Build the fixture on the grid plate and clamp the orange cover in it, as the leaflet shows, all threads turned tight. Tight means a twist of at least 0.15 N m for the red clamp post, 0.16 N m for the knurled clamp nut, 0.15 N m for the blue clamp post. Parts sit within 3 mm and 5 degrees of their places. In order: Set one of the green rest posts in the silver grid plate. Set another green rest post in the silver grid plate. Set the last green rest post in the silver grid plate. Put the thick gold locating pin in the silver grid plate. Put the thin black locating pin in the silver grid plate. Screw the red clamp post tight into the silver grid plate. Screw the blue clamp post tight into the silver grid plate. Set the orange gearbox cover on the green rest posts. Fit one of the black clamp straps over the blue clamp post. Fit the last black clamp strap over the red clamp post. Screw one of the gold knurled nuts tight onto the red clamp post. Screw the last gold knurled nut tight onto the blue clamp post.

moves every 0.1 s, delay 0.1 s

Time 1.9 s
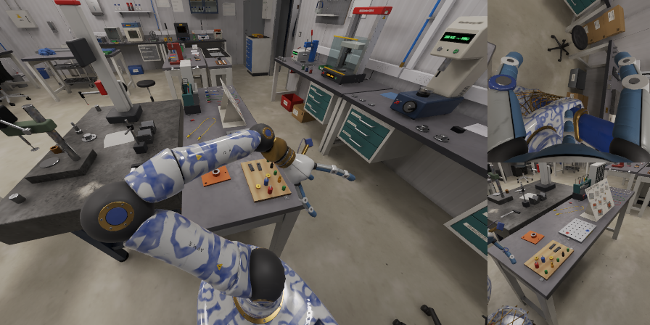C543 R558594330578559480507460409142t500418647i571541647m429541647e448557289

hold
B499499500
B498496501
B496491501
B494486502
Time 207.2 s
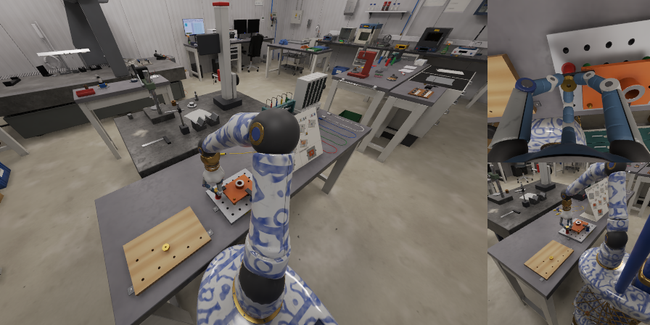C543 R468648371501600501600499494019t500483645i515509645m484508646e514540320

R501500500500552500500
R501500500500533500500e487496493
R501500500500513500500
Rt500520489i477488485m526485482
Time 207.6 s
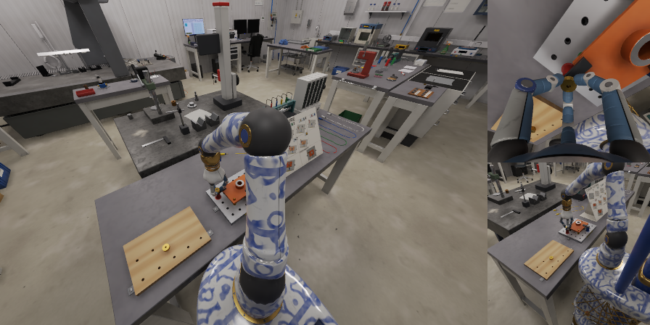C543 R468648371501600501579500439019t500483645i514509645m484508646e509539318

Rt500517491i479489488m523486485
Rt500511495i486493493m516491491
R501500500501499500500t500504499i495497498m506496498
R501500500501496500500t500499500i500500499m500499500
R500501500500488500500i501501500m499500500e496500499
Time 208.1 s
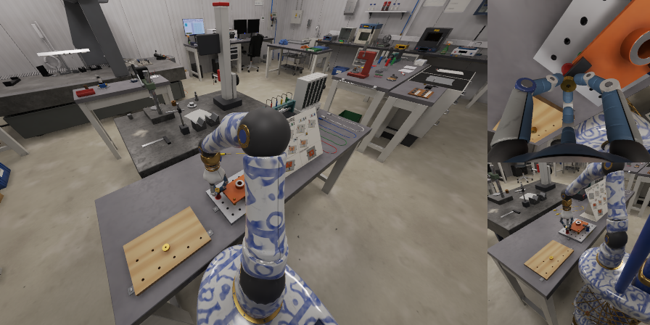C543 R468648371501600501579500439021t500482646i515509645m482508646e508539317

R500501501499477499500t500499499i501501499m499501499
R500500500500463499500t500499499i502501500m499501499
R500500500500452500500t500497500i503501500m499502500
R500500500500446500500t500497500i502501500m499502500e512503506
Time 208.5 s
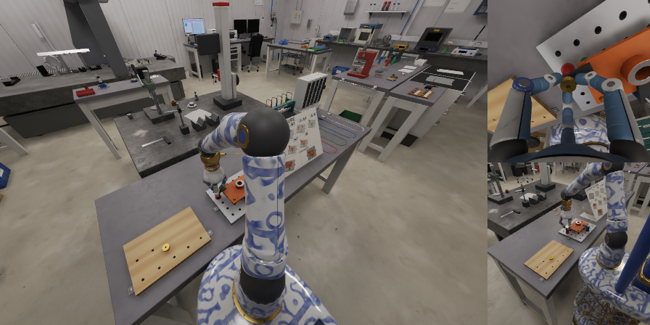C543 R468648371501600501597499475025t500480645i517511645m480509646e508539317

R500500500499445500500m499501500
R500500500499446500500t500498500i502501500m498502500
R500500500500445500500t500498501i503501501e513505507
R500500500500445500500m499502500
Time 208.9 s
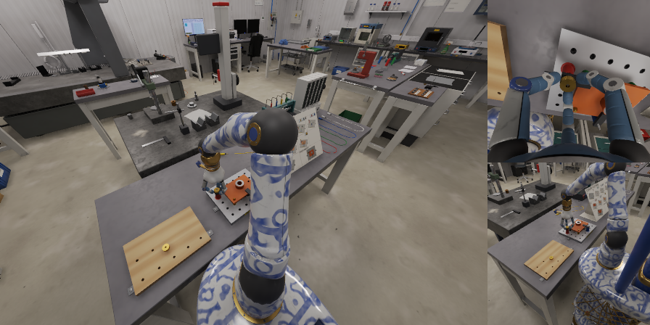C543 R468648371501600501586499551030t500477645i519512645m479511646e512540320

R500499499499445499500i503501502
R500499500499445499500t500499500i502501501e515507510
R500500500500446500500t500499500
R500500500500446500500e518510512
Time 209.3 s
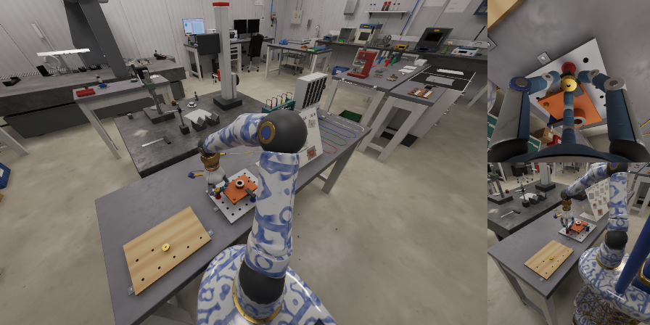C543 R468648371502600501523499597034t500475646i522513647m478512646e518542323

R499500499499445500500
R500500500499445500500
R500500500499445500500e517514512
R500500500500445500500
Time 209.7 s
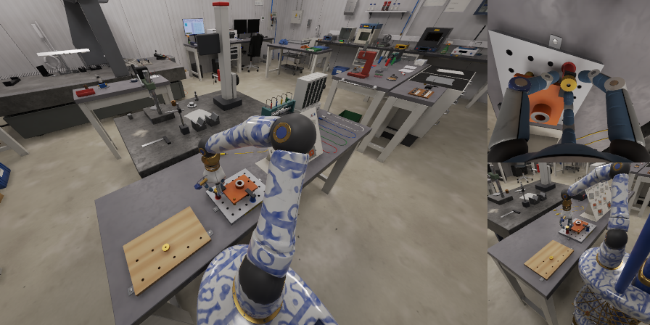C543 R468648371501600501447500585035t500474646i522513647m478512646e525547327

R500500500500446500500e518516514
R500499500500445499500
R500500500500446499500e515519515
R499500500500446500500
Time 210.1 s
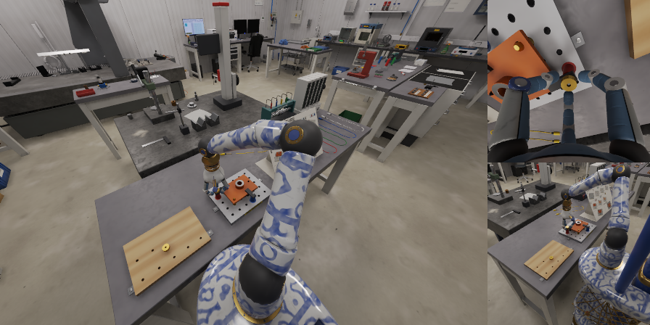C543 R468648371501600501405501532035t500474646i522513647m478512646e533553333

R500500500499445500500
R500500500500445499500e513521513
R500500500500445499500
R500500500500446500500
